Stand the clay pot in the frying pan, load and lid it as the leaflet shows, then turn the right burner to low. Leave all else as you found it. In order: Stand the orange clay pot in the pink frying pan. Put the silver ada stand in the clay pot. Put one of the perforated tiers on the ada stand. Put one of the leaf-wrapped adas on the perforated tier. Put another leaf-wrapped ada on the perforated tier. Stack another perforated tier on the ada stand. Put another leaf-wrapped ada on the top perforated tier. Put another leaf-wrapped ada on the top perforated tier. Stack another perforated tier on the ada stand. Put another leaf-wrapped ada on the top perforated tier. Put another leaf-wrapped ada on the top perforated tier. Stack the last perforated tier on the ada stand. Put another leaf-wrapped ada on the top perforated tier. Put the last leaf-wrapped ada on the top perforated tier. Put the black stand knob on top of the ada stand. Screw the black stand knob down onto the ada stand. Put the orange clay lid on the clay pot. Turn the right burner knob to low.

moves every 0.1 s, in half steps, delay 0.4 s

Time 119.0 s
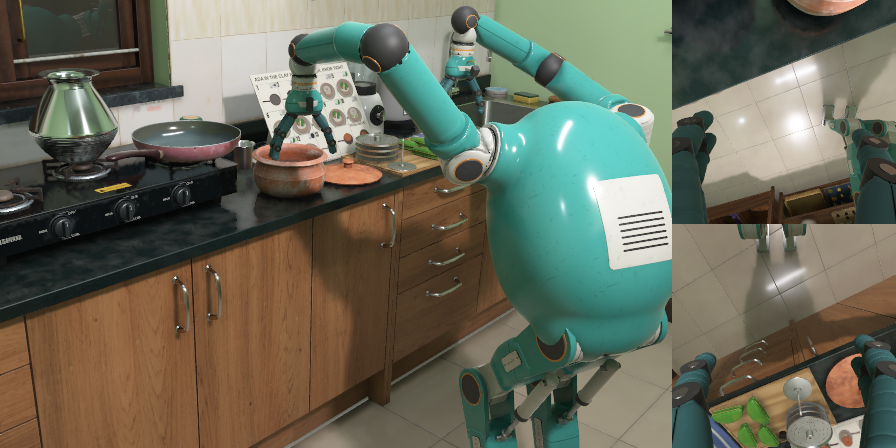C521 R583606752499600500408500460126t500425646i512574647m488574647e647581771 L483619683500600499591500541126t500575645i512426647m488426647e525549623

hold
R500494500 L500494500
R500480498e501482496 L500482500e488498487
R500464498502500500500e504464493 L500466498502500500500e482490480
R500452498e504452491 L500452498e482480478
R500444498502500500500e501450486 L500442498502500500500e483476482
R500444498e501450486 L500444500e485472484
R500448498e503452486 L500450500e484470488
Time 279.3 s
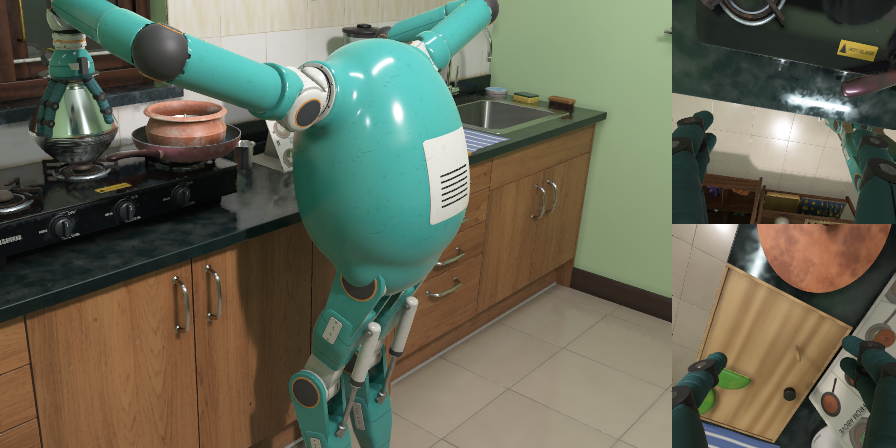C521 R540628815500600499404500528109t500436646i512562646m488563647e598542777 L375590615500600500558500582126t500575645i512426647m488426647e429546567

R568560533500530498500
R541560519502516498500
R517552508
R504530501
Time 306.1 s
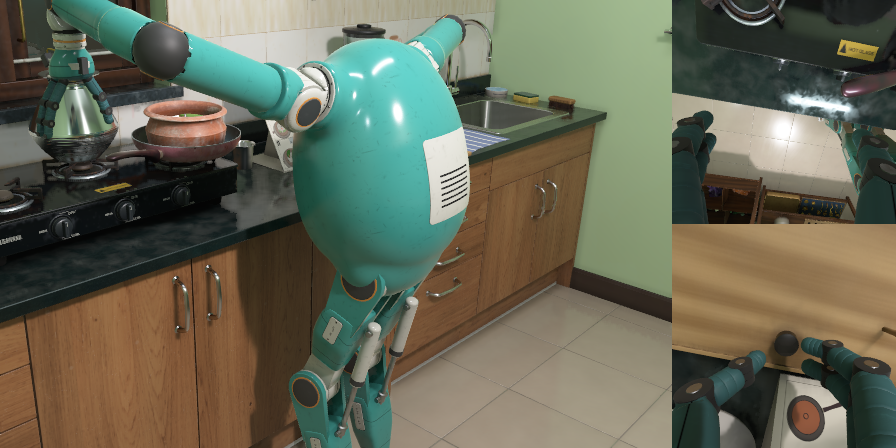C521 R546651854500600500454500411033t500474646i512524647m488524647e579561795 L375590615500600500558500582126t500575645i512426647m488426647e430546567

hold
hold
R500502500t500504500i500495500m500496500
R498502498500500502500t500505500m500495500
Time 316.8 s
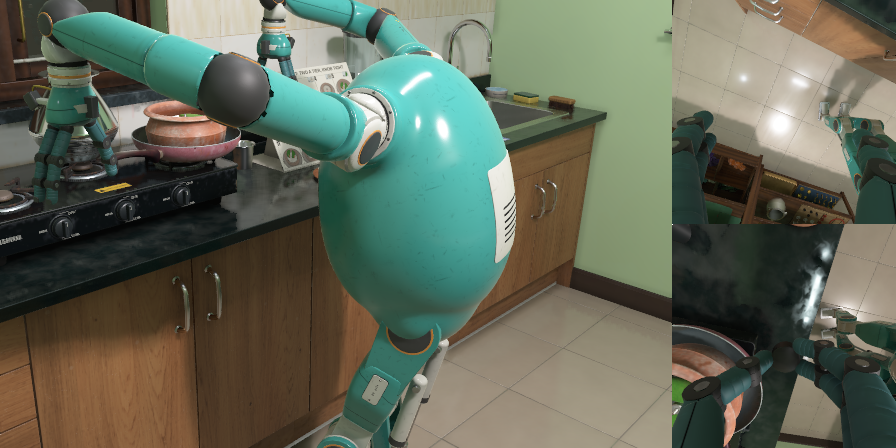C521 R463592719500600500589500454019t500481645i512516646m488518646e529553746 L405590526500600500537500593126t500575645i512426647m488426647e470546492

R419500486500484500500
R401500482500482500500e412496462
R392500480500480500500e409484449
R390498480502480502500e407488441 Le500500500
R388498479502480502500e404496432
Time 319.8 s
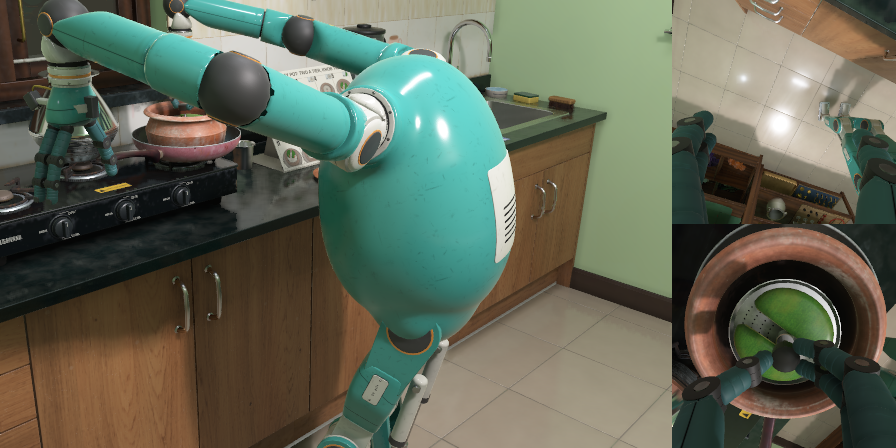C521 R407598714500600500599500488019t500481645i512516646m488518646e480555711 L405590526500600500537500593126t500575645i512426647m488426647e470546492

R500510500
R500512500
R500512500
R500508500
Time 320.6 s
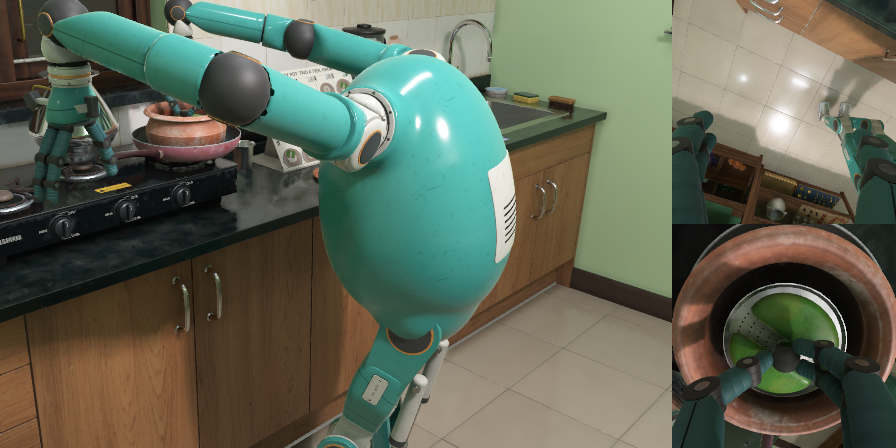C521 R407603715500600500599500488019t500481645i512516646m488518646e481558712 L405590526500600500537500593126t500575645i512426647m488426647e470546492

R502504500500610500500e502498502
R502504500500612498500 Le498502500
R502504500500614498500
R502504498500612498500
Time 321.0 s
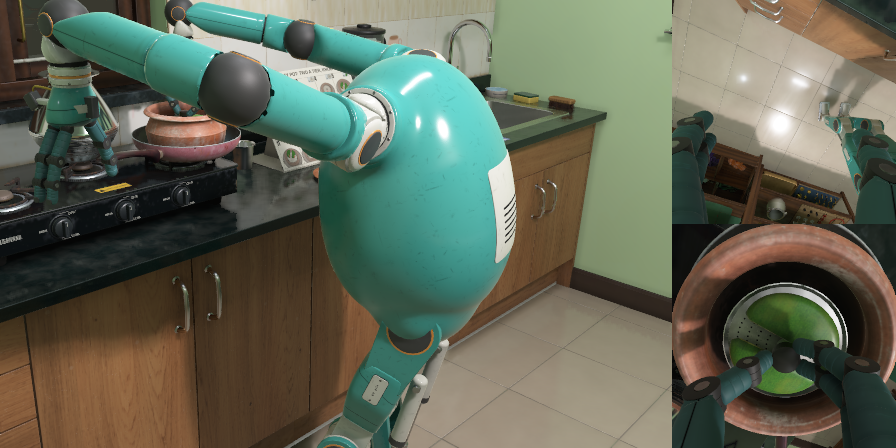C521 R407603715500600500594500466018t500482645i512516646m488518646e481558713 L405590526500600500537500593126t500575645i512426647m488426647e470546492

R502502498500612500500
R502504498500612500500e503496505
R500504498500612500500
R500504498500614500500
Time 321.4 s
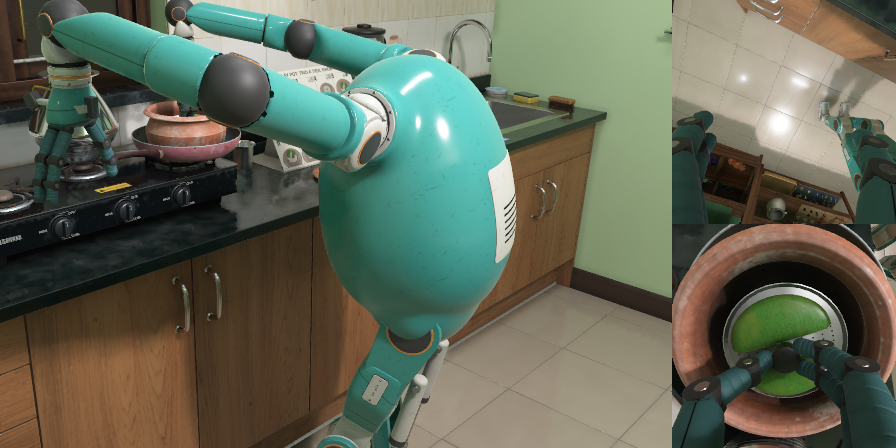C521 R408603715500600500538500408018t500482645i512516646m488518646e481558713 L405590526500600500537500593126t500575645i512426647m488426647e470546492

R500504498500614500500
R498504498500612498500
R498504498500612498500e498496498
R498504498500612500500
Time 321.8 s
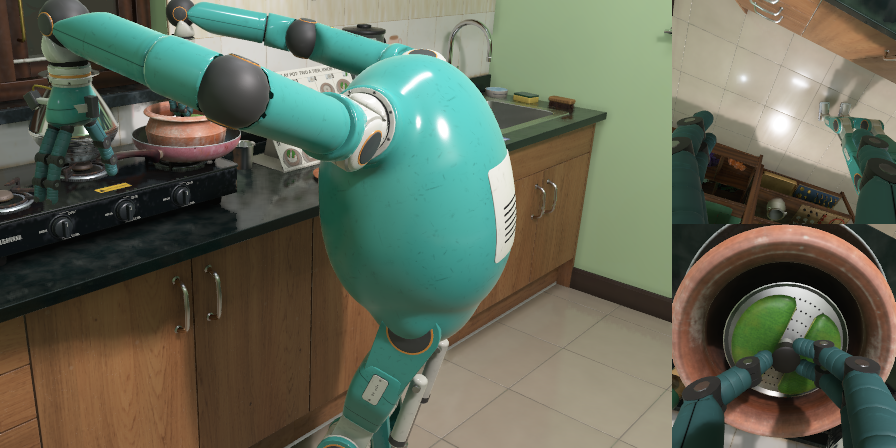C521 R408603714500600500458500409018t500481645i512516646m488518646e482557714 L405590526500600500537500593126t500575645i512426647m488426647e470547492

R498504498500612500500
R497504497500612500500
R496504499500612500500
R496504499500612500500e499496496
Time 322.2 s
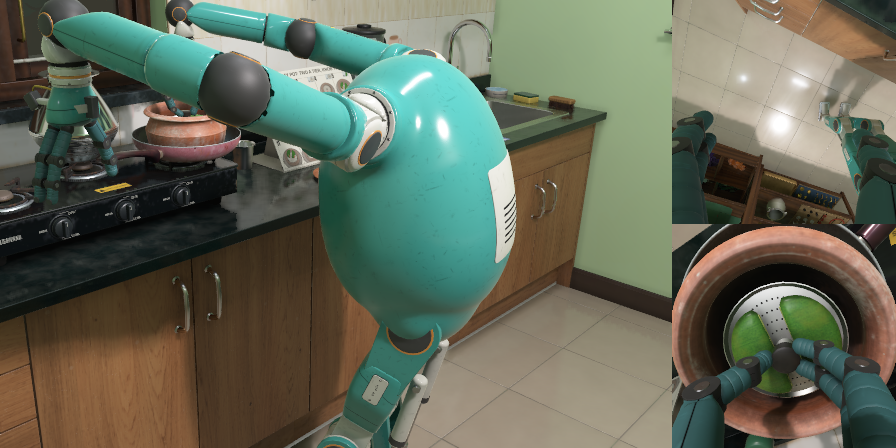C521 R408603714500600500404500471018t500481645i512516646m488518646e481557713 L405590526500600500537500593126t500575645i512426647m488426647e470546492

R496504499500612500500
R496504499502614500500
R496504501500612500500
R498504502500612500500
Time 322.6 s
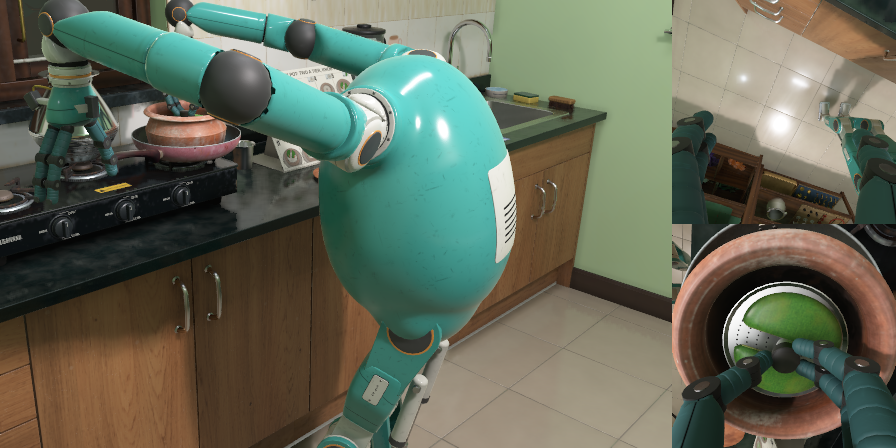C521 R408603714500600500414500551018t500481645i512516646m488518646e481558713 L406590526500600500537500593126t500575645i512426647m488426647e470545492

R498504502500612500500e499496496
R498504502500612500500 Le500502500
R498504502502612498500
R499504504500612498500
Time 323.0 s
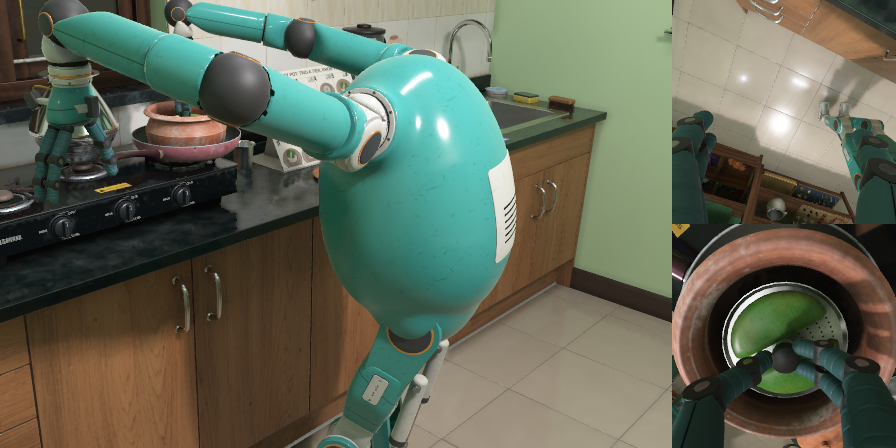C521 R407603714500600500480500598018t500481645i512516646m488518646e481557713 L406590526500600500537500593126t500575645i512426647m488426647e470546492

R499504504500612500500
R500504502502604500500e502496502
R500504502502566500500
R500504502500524500500
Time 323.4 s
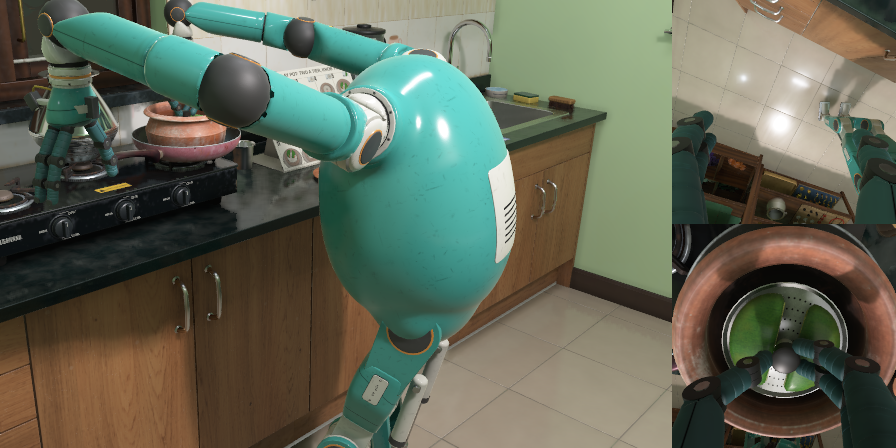C521 R407603714500600500559500581018t500482645i512516646m488518646e481557712 L406590526500600500537500593126t500575645i512426647m488426647e470546492

hold
hold
R500500500500500500500
hold
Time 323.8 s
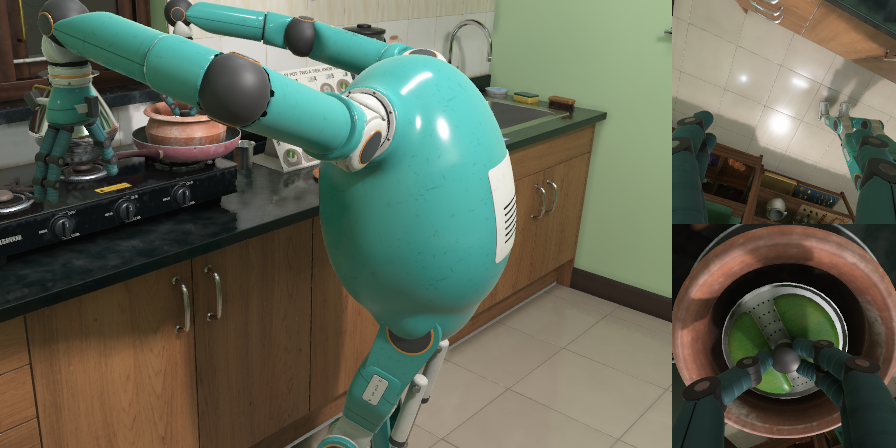C521 R407603714500600500594500533018t500482645i512516646m488518646e481556712 L406590526500600500537500593126t500575645i512426647m488426647e470546492

hold
hold
R500500500500500500500
hold
hold
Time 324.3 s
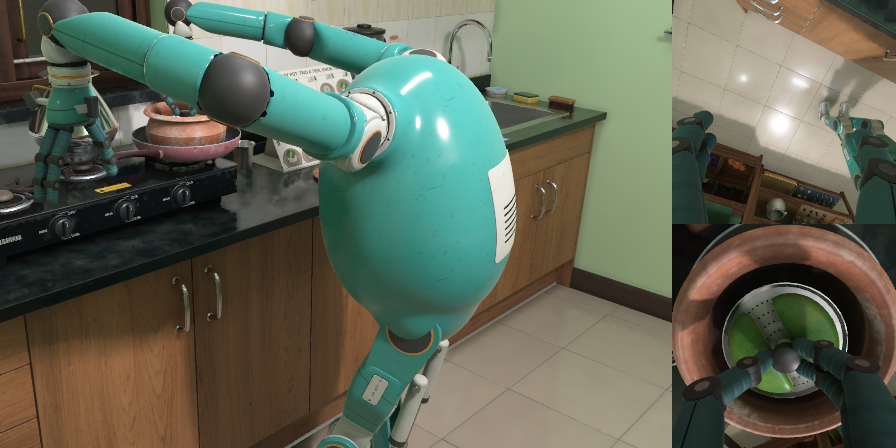C521 R407603714500600500595500532018t500482645i512516646m488518646e481556712 L405590526500600500537500593126t500575645i512426647m488426647e470546492

hold
R500502500500496500500t500510497i500492498m500491497
R500504502500492498500t500503499i500498499m500497499
R500504502500492498500t500499500i500501500m500501500
R500504500500486500500t500498500i500502500m500502500
R498504500500450500500t500497500i500503500m500503500
R498504500500412500500i500503500m500503500
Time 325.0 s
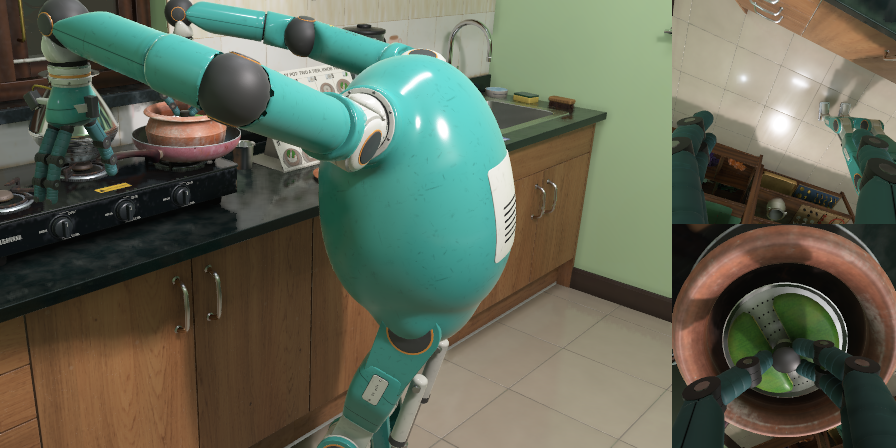C521 R407603714499600500594501533019t500481645i512516646m488518646e481556713 L405590526500600500537500593126t500575645i512426647m488426647e470546492

R498502498500394500500t500498500
R500500498500390500500t500499500i500502500
R500500498500390500500i500502500m500501500e502496500
R500500498498390500500t500499500i500502500
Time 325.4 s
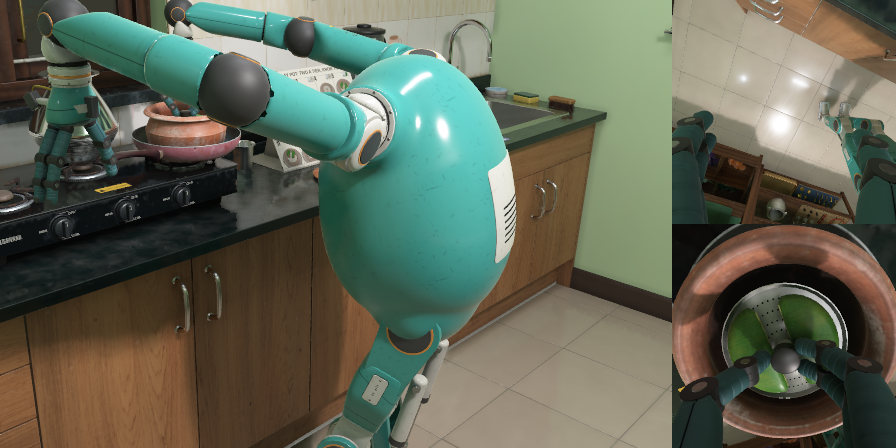C521 R407603715500600500586500550024t500479645i512518646m488520647e481557712 L405590526500600500537500593126t500575645i512426647m488426647e470546492

R500500498498390500500i500502500
R502502498500390500500
R502500498500390500500
R502500500500390500500
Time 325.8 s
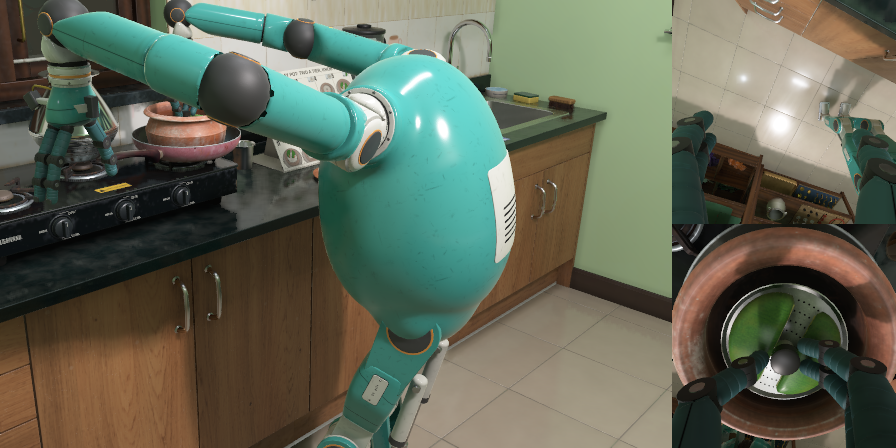C521 R407604714500600500524500597028t500477645i512521646m488522647e481557712 L405590526500600500537500593126t500575645i512426647m488426647e470546492

R502502500498390500500e503496503
R502500500500390500500
R502498500500390500500
R502500500498390500500
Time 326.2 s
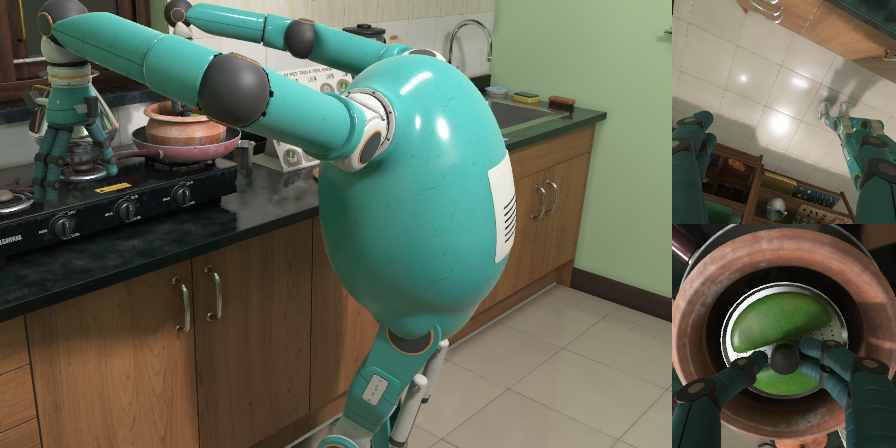C521 R407603714500600500445500584030t500476645i512523646m488523647e481558713 L405590526500600500537500593126t500575645i512426647m488426647e470546492

R502502502498390500500
R500500500500390500500
R502500502500388500500e502496500
R502500502500388500500
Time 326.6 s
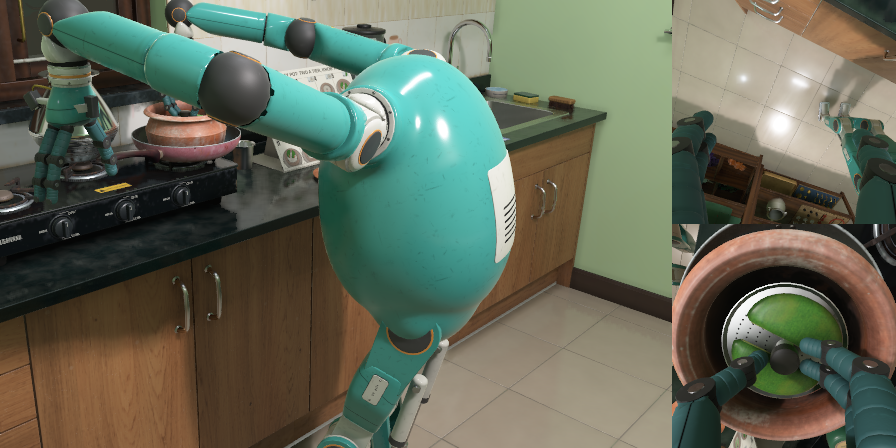C521 R408603714500600500401500517030t500476645i512523646m488523647e481557713 L405590526500600500537500593126t500575645i512426647m488426647e470546492

R500500502500390500500
R500502502498390500500
R500500502498390500500
R500500502500390500500
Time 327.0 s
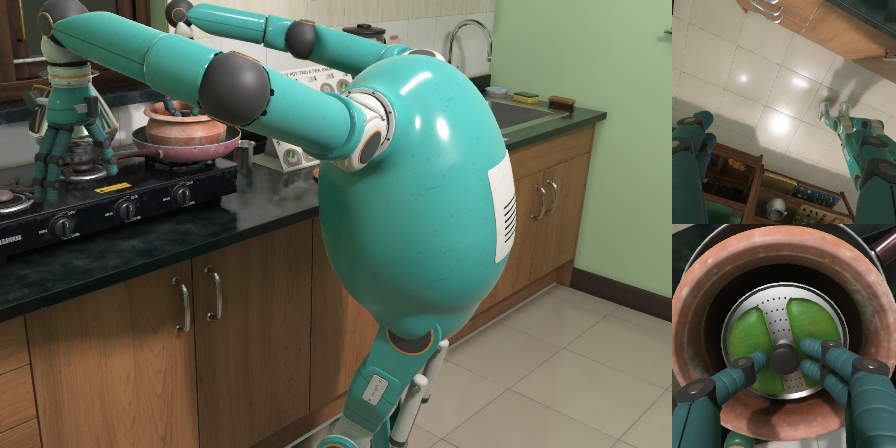C521 R408604714500600500421500439030t500476645i512523646m488523647e482558714 L405590526500600500537500593126t500575645i512426647m488426647e470546492

R498500500500390500500e498496498
R498502502500390500500 Le502498500
R498500502500390500500
R498498500500390500500
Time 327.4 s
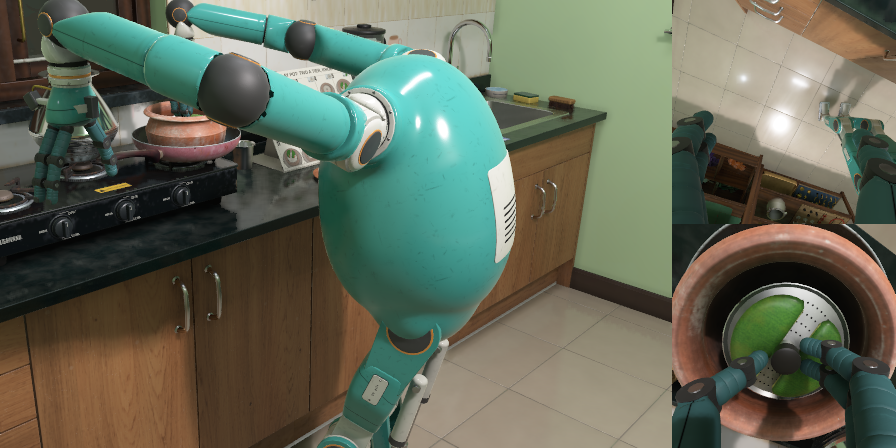C521 R408603715500600499491499400030t500476645i512523646m488523647e481558714 L405590526500600500537500593126t500575645i512426647m488426647e470546492

R498502500500390500500
R498500500498396500500
R498500500500434500500
hold
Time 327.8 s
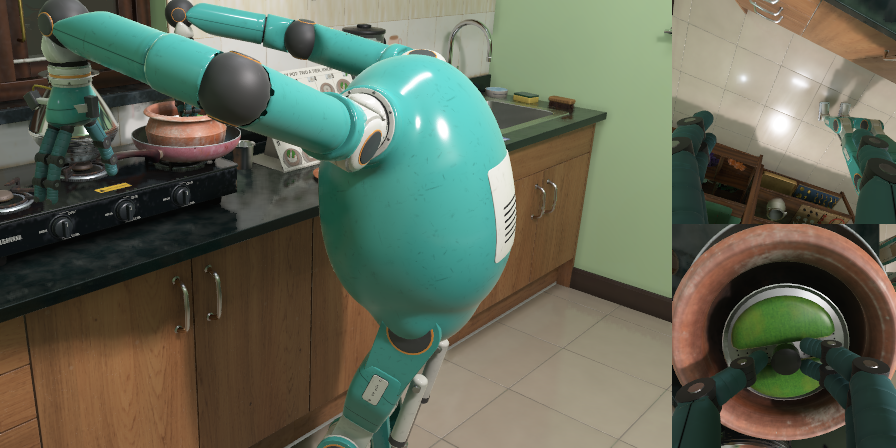C521 R408603715500600500567500426030t500476645i512523646m488523647e481558713 L405590526500600500538500593126t500575645i512426647m488426647e470546492

hold
hold
R502500500498502500500t500505500i500495500m500495500
R502500500498506500500
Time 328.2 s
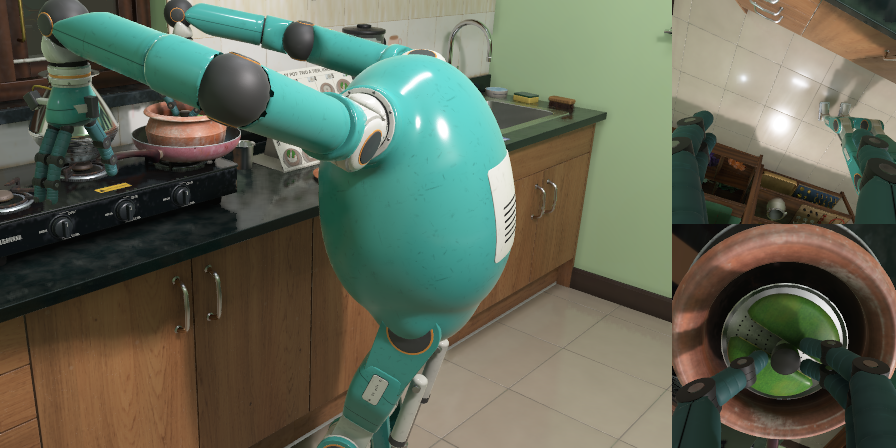C521 R407603715501600500599499485030t500476645i512523646m488523647e480559712 L405590526500600500537500593126t500575645i512426647m488426647e470546492

R500500500500508500500m500495500
R500500500500508500500t500499500i500495500m500495500
R500500500500506500500t500499500i500495500m500499500
R500500500500506500500i500495500
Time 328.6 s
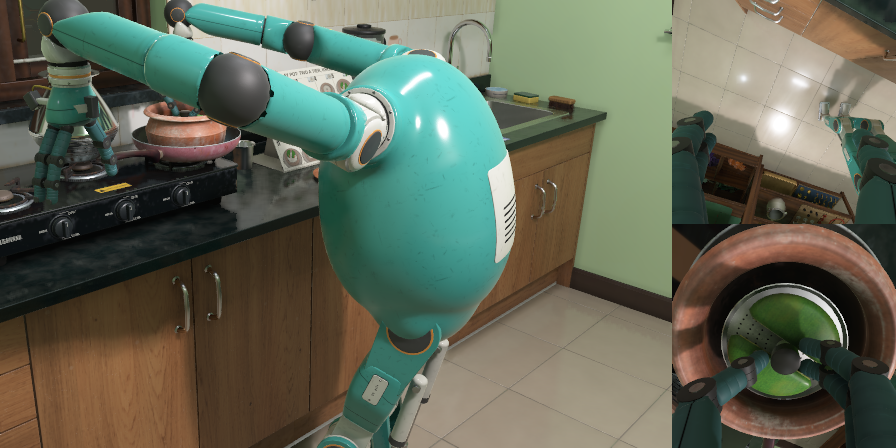C521 R407603715500600500599500485026t500478645i512521646m488521647e480559712 L405590526500600500537500593126t500575645i512426647m488426647e470546492

R498500500500508500500t500502500i500499500m500498499
R498502500500514500500t500507498i500496498m500493498
R500502500502548500500t500512496i500492497m500489497e503494503
R502500500502588500500t500516494i500488495m500486495
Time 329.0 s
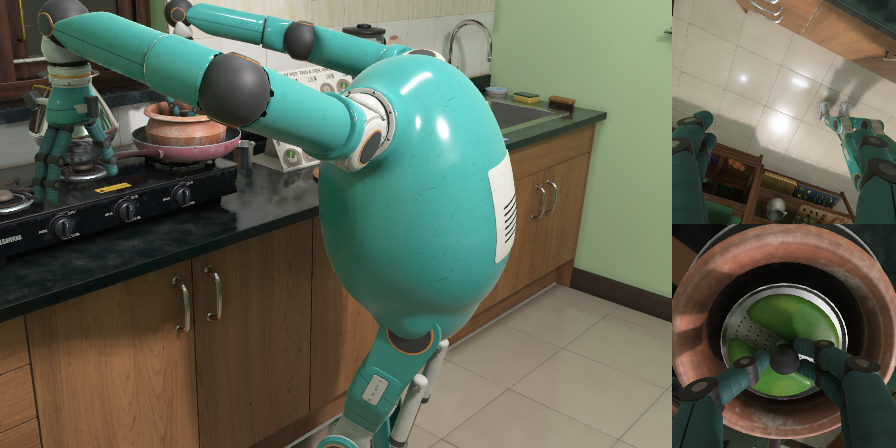C521 R408603715500600500598499480022t500478646i512516647m488519647e481559712 L405590526500600500537500593126t500575645i512426647m488426647e470546492

R502500500500606500500t500513495i500490496m500488496
R500500500500608500500t500514494i500489495m500487495
R500500500500610500500t500515494i500489496m500486495
R500500498500610500500e503494505
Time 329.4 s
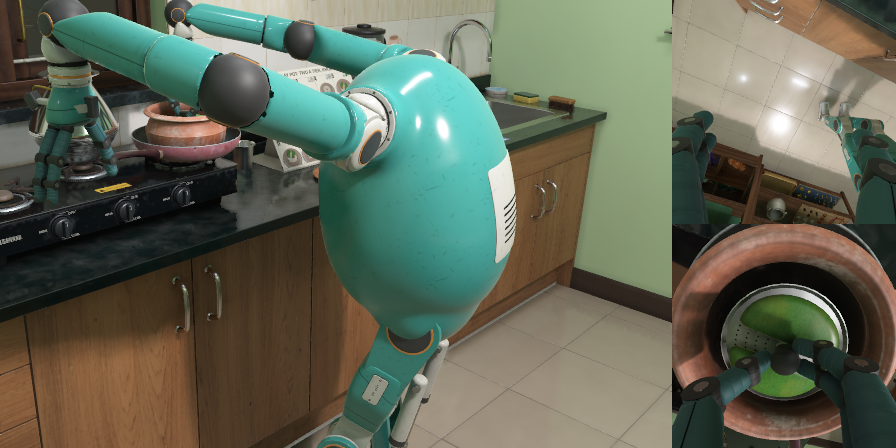C521 R408603715500600500589500455019t500481645i512516646m488518647e481558712 L405590526500600500538500593126t500575645i512426647m488426647e470546492

R500500498502610500500
R500498498502610500500
R500498498500608500500
R500500500500608500500
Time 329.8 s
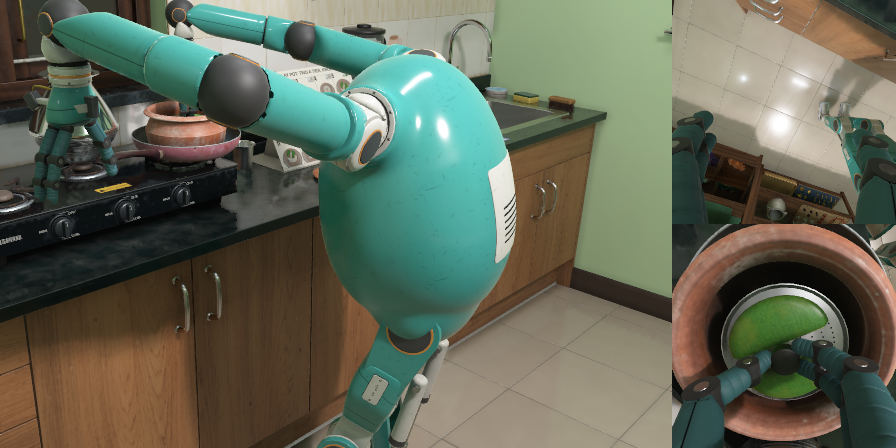C521 R408604715500600499529499404018t500481645i512515646m488518647e481559713 L405590526500600500538500593126t500575645i512426647m488426647e470547492

R500500498500610500500e500494498
R500500498500610500500
R498500500500610500500
R498500500500610498500
